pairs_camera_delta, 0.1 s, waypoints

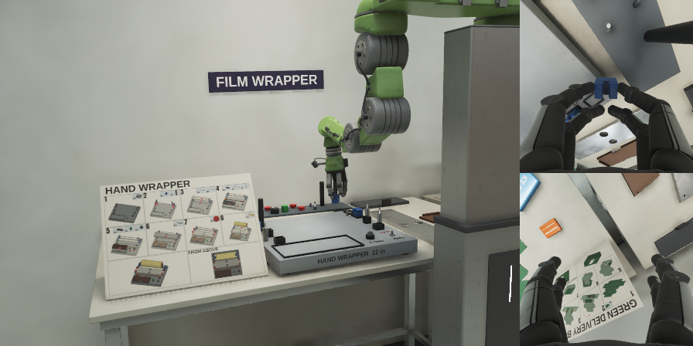R 865 -167 1781, 4 99 15, -96 0 29, 126, tips 18 -74 147, 18 74 147, -18 74 147, -18 -74 147. L 300 80 1642, 14 98 13, 41 -18 90, 29, tips 18 22 147, 18 -23 147, -18 -10 143, -18 10 143. Base. Camera 462, -4 -99 -15

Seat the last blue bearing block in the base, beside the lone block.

R: position x=+0 y=+0 z=+0 rotation rx=-0.1 ry=-0.1 rz=-0.1 | L: position x=+17 y=+3 z=-16 rotation rx=-3.1 ry=-16.9 rz=-4.2 grip=-14 thumb thumb_x=+0 thumb_y=-4 thumb_z=-2 index index_x=+0 index_y=+6 index_z=-1 middle middle_x=+0 middle_y=-8 middle_z=+3 ring ring_x=+0 ring_y=+8 ring_z=+3 | base forward=+0 left=+0 turn_left=+0.0
